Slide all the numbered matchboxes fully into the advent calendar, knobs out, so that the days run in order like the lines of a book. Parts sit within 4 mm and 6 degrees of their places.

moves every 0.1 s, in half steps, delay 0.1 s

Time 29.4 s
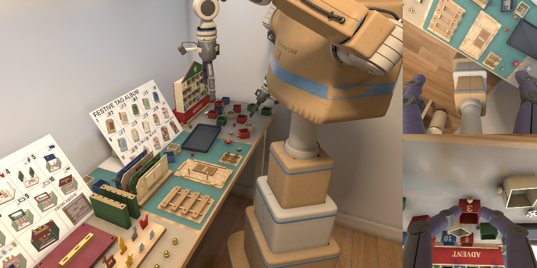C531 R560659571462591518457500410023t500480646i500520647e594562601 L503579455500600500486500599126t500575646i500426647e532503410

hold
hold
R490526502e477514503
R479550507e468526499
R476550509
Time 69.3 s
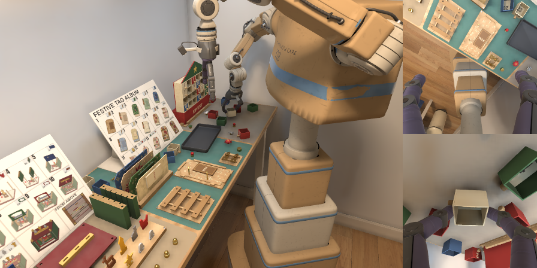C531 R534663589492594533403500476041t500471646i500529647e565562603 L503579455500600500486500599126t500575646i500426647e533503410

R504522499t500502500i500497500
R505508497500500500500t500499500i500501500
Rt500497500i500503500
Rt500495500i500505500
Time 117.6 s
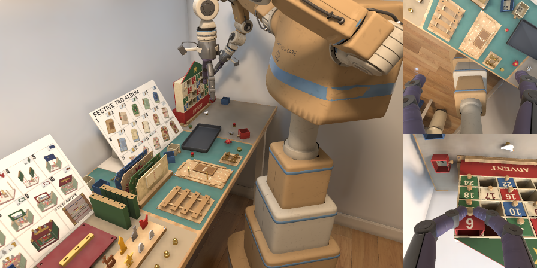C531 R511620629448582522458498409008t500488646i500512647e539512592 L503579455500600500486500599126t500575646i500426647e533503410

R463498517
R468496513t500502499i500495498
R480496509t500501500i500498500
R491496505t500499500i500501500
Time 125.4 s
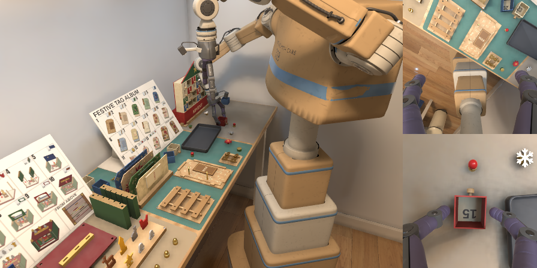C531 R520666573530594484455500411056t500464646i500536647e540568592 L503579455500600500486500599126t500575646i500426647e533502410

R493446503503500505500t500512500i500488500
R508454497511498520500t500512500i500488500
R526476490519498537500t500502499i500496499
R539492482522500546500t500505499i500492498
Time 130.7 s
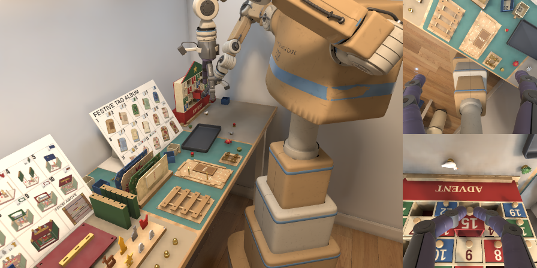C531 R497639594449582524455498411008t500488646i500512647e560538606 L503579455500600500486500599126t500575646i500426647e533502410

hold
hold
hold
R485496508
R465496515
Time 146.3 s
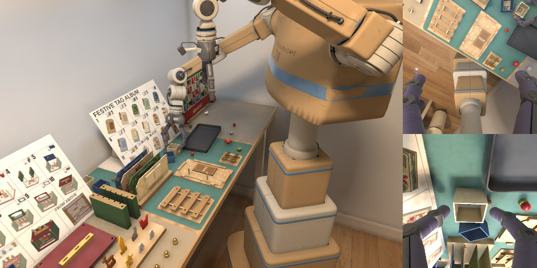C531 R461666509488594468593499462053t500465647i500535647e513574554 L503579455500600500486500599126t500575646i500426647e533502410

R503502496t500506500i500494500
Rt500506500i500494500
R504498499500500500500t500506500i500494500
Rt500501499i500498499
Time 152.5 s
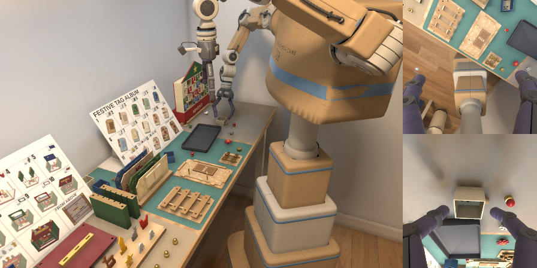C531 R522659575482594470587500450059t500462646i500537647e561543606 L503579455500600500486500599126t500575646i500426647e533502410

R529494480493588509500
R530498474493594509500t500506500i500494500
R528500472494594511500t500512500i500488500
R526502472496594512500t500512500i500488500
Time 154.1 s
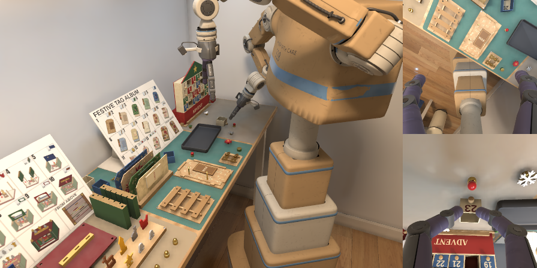C531 R533660566455587522455500411021t500481646i500518646e563573598 L503579455500600500486500599126t500575646i500426647e533503410

R473550506
R478540509
R491522505t500505500i500496500
R498508500
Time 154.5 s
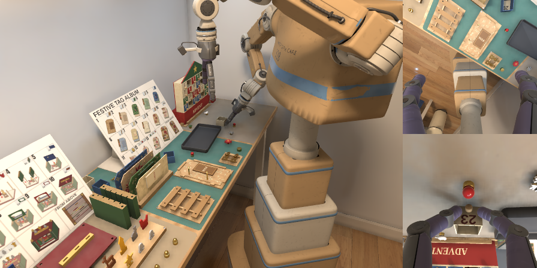C531 R528669568455586523454500411022t500481646i500518646e560573597 L503579456500600500486500599126t500575646i500426647e533503410

R502500498500500500500t500505500i500495500
Rt500505500i500495500
Rt500505500i500495500
Rt500505500i500495500
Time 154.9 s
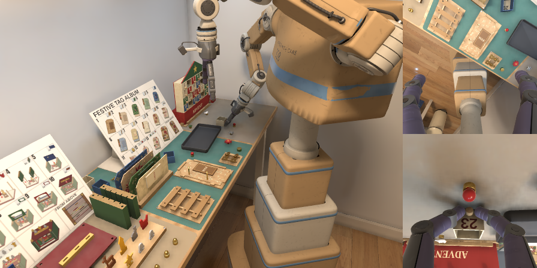C531 R528670568456586524453500412010t500486646i500513647e560573597 L503579455500600500486500599126t500575646i500426647e533503410

Rt500501500i500499500
Rt500504498i500494498
R503482496t500507496i500490495
R503454496
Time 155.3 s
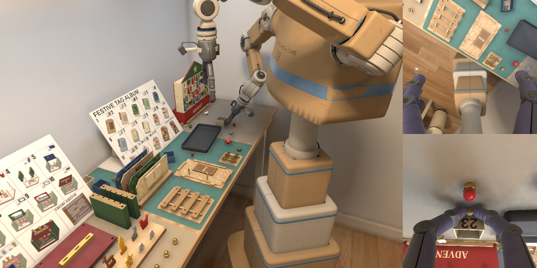C531 R527669568456587523453500411008t500488646i500512647e560572598 L503579455500600500486500599126t500575646i500426647e533503410

R502432510t500506498i500491497
R499424532501500504500i500493497
R495434560501498506500i500492497
R496456582503498507500t500507497i500490496
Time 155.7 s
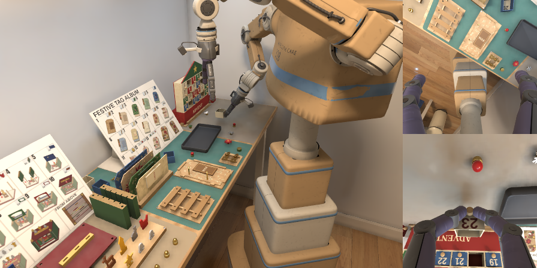C531 R527655575454586524454500411007t500488646i500511646e561559603 L503579455500600500486500599126t500575646i500426647e533503410

R496476596503498508500
R495482600503496508500t500506498i500491497
R493482600501496506500t500505498i500492497
R487482599503496508500t500503499i500495498
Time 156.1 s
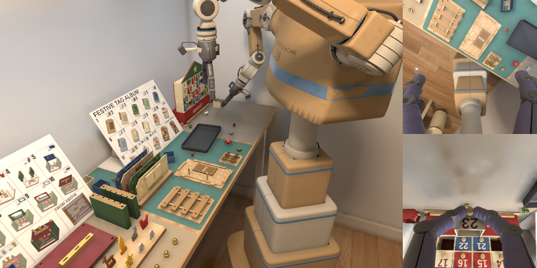C531 R525652596449583524456499410007t500488646i500512647e564543606 L503579456500600500486500599126t500575646i500426647e533503410

R473484589
R453488574
R443490556
R448492537t500504498i500493497
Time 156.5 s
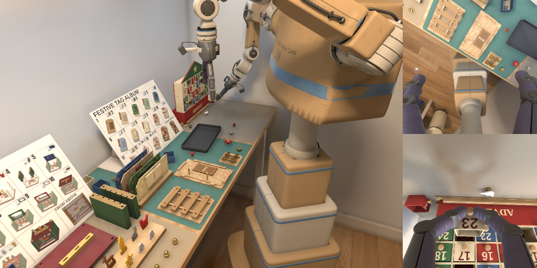C531 R516650612446581524457498410008t500488646i500512647e564538606 L503579455500600500486500599126t500575646i500426647e533503410

R467494517t500505498i500492497
R485496506i500493498
Rt500504499i500495498
hold
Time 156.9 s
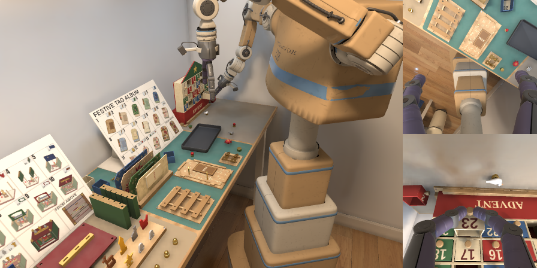C531 R511650615447581524457498410008t500488646i500512647e564538606 L503579455500600500486500599126t500575646i500426647e533502410

hold
R498494500498502500500i500494498
R493494503496502497500
R487494506498502498500
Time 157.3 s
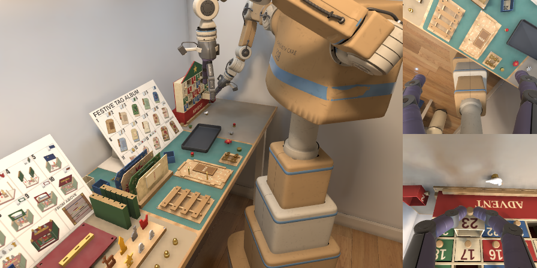C531 R510649615448582524456498410008t500488646i500512647e564538606 L503579455500600500486500599126t500575646i500426647e533502410

R485494506
R492496503
hold
hold
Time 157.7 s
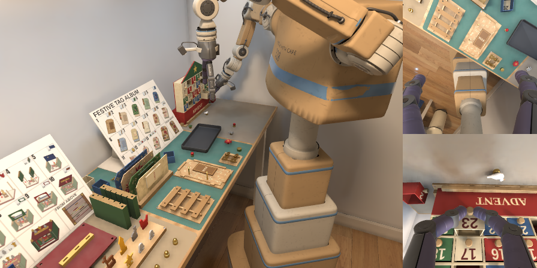C531 R508649616448582524455498411008t500488646i500512647e564538606 L503579455500600500486500599126t500575646i500426647e533502410

hold
R483496508
R465496515
R461496518
R467496515t500503499i500496498
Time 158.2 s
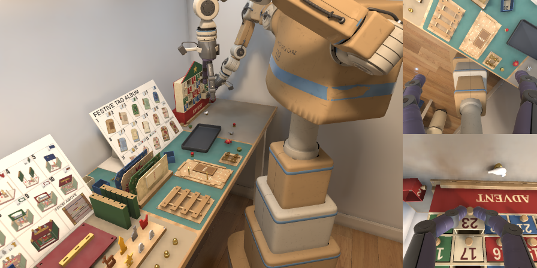C531 R503649618448582524456498410008t500488646i500512647e563540606 L503579455500600500486500599126t500575646i500426647e533502410

R480496509t500501500i500499500
R491496505t500499500i500501500
R498496502t500497500i500503500
R505496495t500495500i500505500
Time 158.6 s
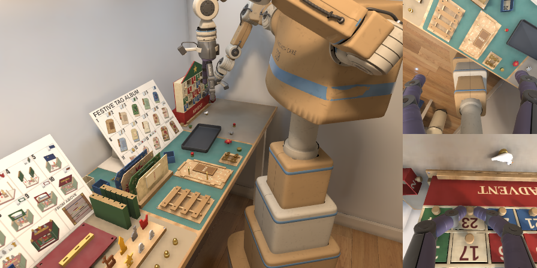C531 R499649621448582524455498411010t500487647i500513647e562541606 L503579455500600500486500599126t500575646i500426647e533502410

R529496480t500493500i500507500
R550496461t500495500i500505500
R538498431500494498500t500486500i500514500
R510500406499488494500t500482500i500518500
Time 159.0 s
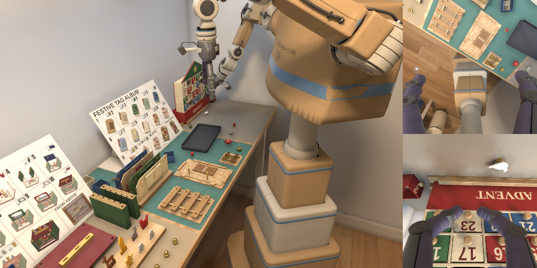C531 R505649615448582524456498410023t500480647i500519647e563539606 L503579455500600500486500599126t500575646i500426647e533502410

R483500396499484494500t500485499
R469500396499484494500
R465500398499484494500
R465500396499484494500
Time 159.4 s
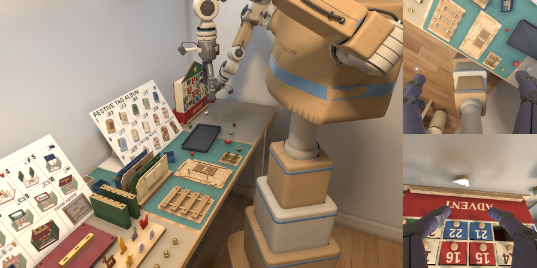C531 R501650594450585518466499406056t500463646i500536647e560544605 L503579455500600500486500599126t500575646i500426647e533503410

R465500396501484494500
R463500395501484494500
R463500395499484494500e449556474
R465500396499486494500e438554467
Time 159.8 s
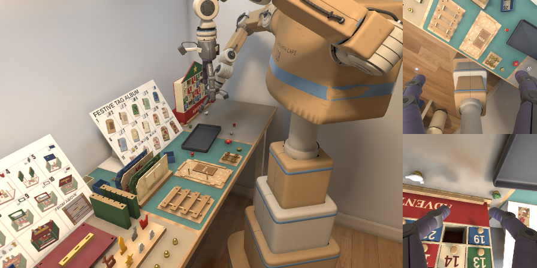C531 R493651573452587512477501403057t500463646i500536647e552556602 L503579455500600500486500599126t500575646i500426647e533502410

R463498393499484494500
R465500398501484492500
R463500395501484492500
R463500395499486492500
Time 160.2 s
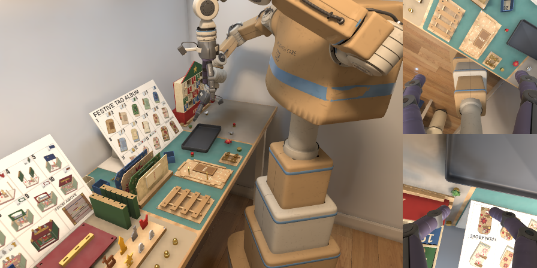C531 R485651551455589506488501401057t500463646i500536647e538567592 L503579455500600500486500599126t500575646i500426647e533503410

R465500398499486494500
R465500396501484494500
R467500396501484494500
R467500396501484494500
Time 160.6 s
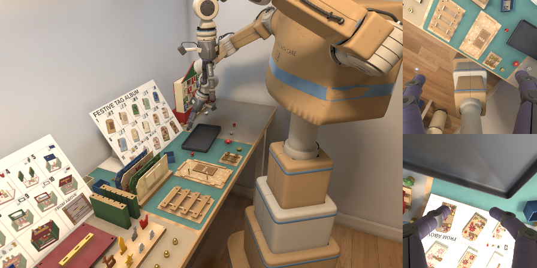C531 R477652529458591501500501400057t500463646i500536647e525575576 L503579455500600500486500599126t500575646i500426647e533502410

R465498396499484494500
R465498398499484494500
R465498398501486494500
R468500402501486494500
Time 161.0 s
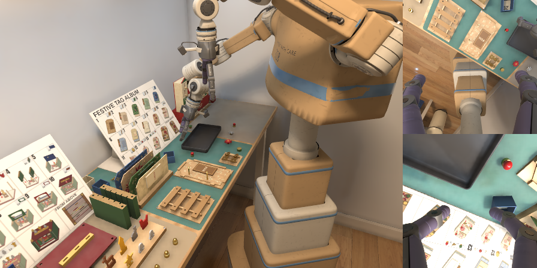C531 R469653508463593496511500401057t500463646i500536647e515577556 L503579455500600500486500599126t500575646i500426647e533502410

R473498419501488496500
R482496443498492498500
R492496471
R499496490500498500500
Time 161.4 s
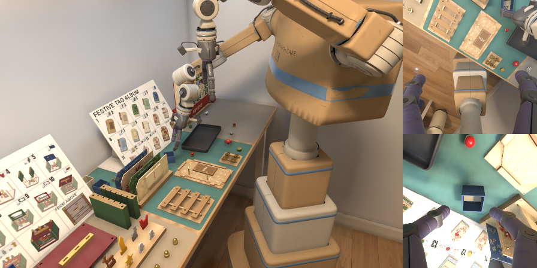C531 R464653493467594494518500402057t500463646i500536647e511576544 L503579455500600500486500599126t500575646i500426647e533502411

hold
hold
R490530499
R476558498498502502500
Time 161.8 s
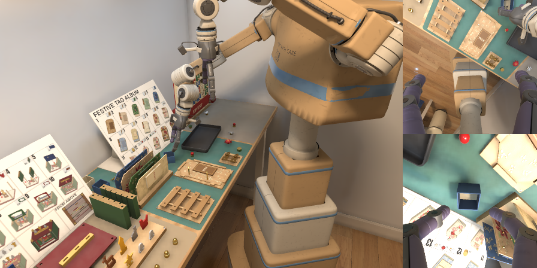C531 R463654492467594494519500402057t500463646i500536647e511577543 L503579456500600500486500599126t500575646i500426647e533502411

R476556498
R484540498t500505500i500495499
R494524497
R498510500t500505500i500495500
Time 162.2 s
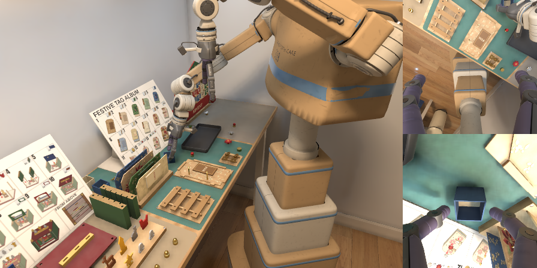C531 R459665492467594493518499402053t500465646i500534647e513579539 L503579455500600500486500599126t500575646i500426647e533502411

R500502498t500505500i500495500
R502498498t500505500i500496500
Rt500505500i500495500
Rt500505500i500495500
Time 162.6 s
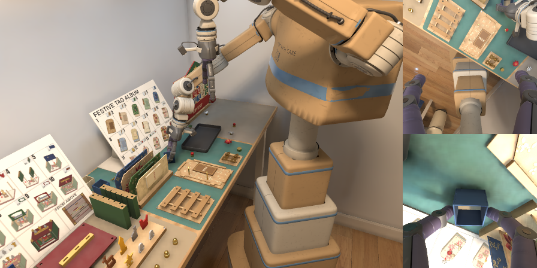C531 R458666492466594493518499402042t500471646i500529647e513580539 L503579455500600500486500599126t500575646i500426647e533502411

Rt500502499i500496499
R506492501502498500500t500505499i500491498
R517472511502490500500t500505498i500490497e494484525
R531452525500478502500t500507499i500490498
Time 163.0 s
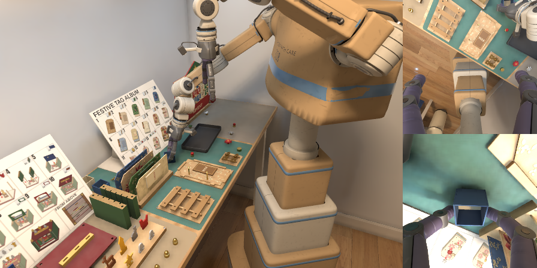C531 R459664493466594493521500402040t500472646i500528646e512579541 L503579455500600500486500599126t500575646i500426647e533502411

R547450553498454502500i500490498
R558460575498430502500
R564470588500418502500t500507498
R564476588498418500500
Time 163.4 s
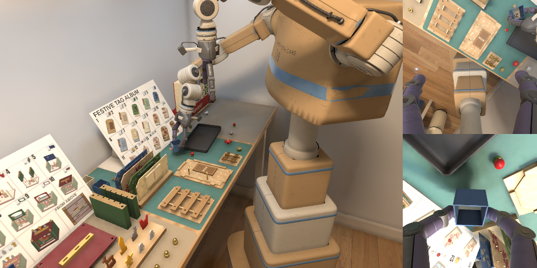C531 R470656506470593478560500420039t500472646i500528646e517572566 L503579456500600500486500599126t500575646i500426647e533502410

R562482590498418498500
R560486588499418496500
R562492588501418496500
R566492591503418496500
